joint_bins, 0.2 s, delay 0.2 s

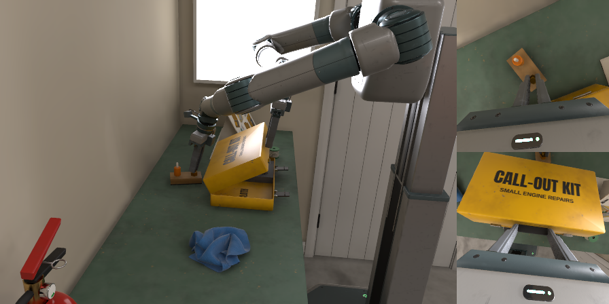R joints 70 33 -103 139 52 -91 109, 384 -119 194, 16 0 -99, 0 -100 0, 80. L joints 66 -5 -103 58 -120 61 -120, 666 -123 56, 25 -7 -97, -25 -97 0, 15. Torso joints 903. Base. Camera 380 1325 738, 10 -92 -38, -99 -12 3

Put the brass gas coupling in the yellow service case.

128 128 128 128 128 128 128 139 139 136 131 149 132 139 135 18 128 128 128 128
